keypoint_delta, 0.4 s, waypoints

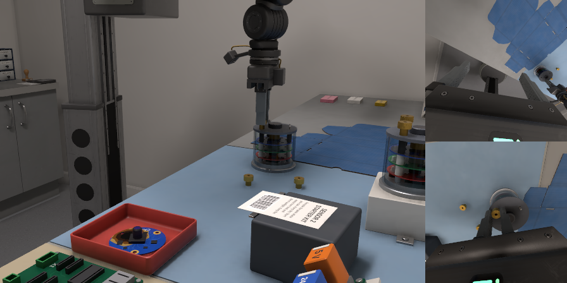R 113 192 920, 0 100 0, 34 0 94, 18. L 354 -118 1329, 0 100 0, -18 0 -98, 110. Base. Camera 1130, 0 26 97, 100 -1 0

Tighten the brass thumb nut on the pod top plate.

R500498500506499483494499516 L500500500 B500500501
